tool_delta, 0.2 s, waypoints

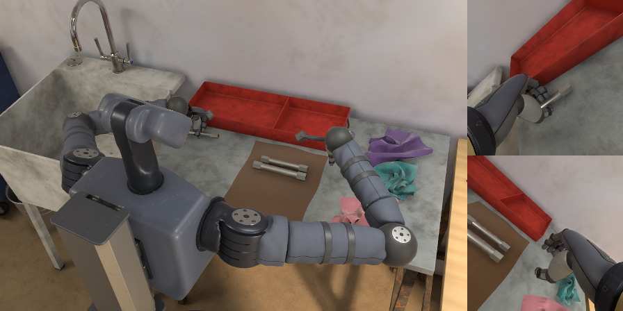R 239 1010 1069, 4 99 16, 24 -17 96, 45, tips 15 17 124, 21 77 126, 4 77 125, -13 77 121, -28 79 110. L -189 1126 1334, 1 100 2, -31 2 -95, 16, tips 16 -32 123, 21 -63 125, 4 -63 125, -12 -61 122, -28 -61 110. Base. Camera 1141, -4 68 73, 100 6 0

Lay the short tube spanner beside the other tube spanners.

R500500500500500500501t500500500i500500499m500500500r500500500l500500500 L501502485500500500485t500483495i500509497m500504498r500502499 B500500500
